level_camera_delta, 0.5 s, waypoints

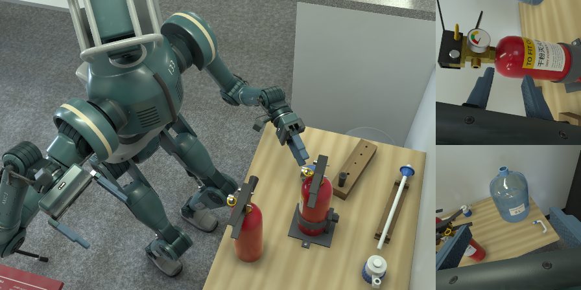R -312 834 451, 76 44 -47, -54 2 -84, 110. L 143 1080 751, 35 27 -90, -9 96 26, 40. Base. Camera 1321, -7 80 60, 100 9 0

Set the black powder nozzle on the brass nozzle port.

R500500500 L575547518567513504500
